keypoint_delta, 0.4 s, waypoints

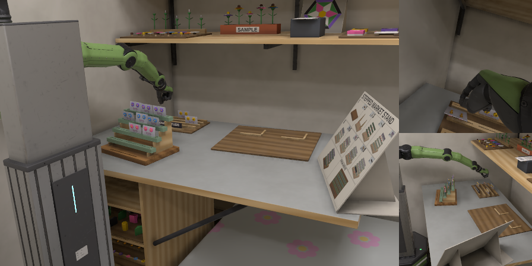R -212 454 2002, -19 93 31, 53 -18 83, 0, tips 22 47 122, 22 59 127, 6 34 78, -10 33 67. Base. Camera 559, -1 30 95, 100 3 0

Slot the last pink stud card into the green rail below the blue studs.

R500532501t500500500i500499500r500500500 B500500500
